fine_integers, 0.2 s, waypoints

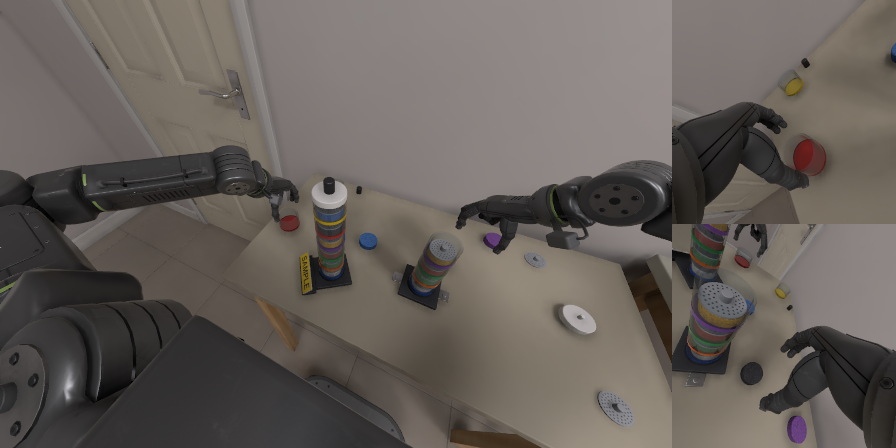R 503 -99 132, 0 0 -100, 50 87 0, 66, tips 12 0 104, 20 79 105, 5 79 105, -9 34 56, -18 33 50. L 443 342 70, 0 0 -100, -100 -1 0, 68, tips 13 1 104, 20 -80 106, 5 -80 106, -8 -34 55, -18 -33 50. Base. Camera 123 35 488, 59 29 -75, 44 -90 0
50254,-9909,13197,8042,30362,-60,6641,1247,-15,10448,2001,7861,10521,543,7911,10545,-873,3405,5550,-1774,3283,4981,44270,34155,6977,-22339,22051,13,6810,1261,109,10440,1981,-7966,10553,503,-7958,10555,-809,-3364,5535,-1797,-3278,5037,0,0,0

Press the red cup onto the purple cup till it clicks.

50252,-9906,13199,8044,30367,-32,6661,1256,-21,10409,1998,7864,10521,547,7892,10544,-877,3406,5563,-1739,3287,4983,44402,34119,4998,-22250,22155,16,5971,1261,-391,10440,1980,-7566,10553,502,-7558,10555,-812,-3355,5531,-1781,-3280,5046,-11,4,-1
